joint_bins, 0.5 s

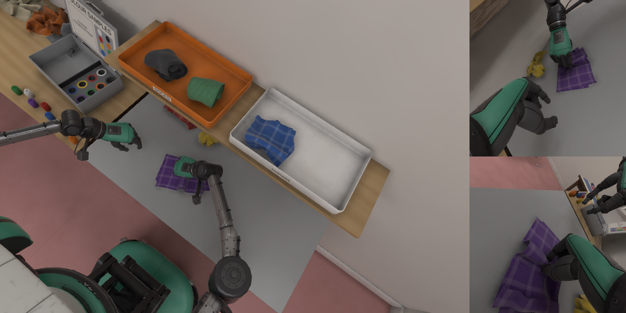R joints 82 11 -94 61 113 -52 -80, 542 85 16, 20 8 -98, -37 93 -1, 0, tips 15 42 125, 16 57 126, 7 45 63, -10 43 56, -22 42 51. L joints 30 81 -32 114 91 -43 -20, 479 280 106, 8 -7 -99, -74 67 -10, 17, tips 15 -24 125, 15 -69 126, 6 -44 74, -10 -40 67, -21 -39 60. Torso joints 221. Base. Camera 322 -179 978, 38 15 -91, 58 -81 11

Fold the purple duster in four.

150 157 121 188 112 142 188 0 126 116 135 125 140 135 128 128 128 128 128 128 128 128 128 128 129 128 128 128 129 128 44 128 128 128 128 128 128 128 128 128 128 128 128 128 128 128 128 128 128 128
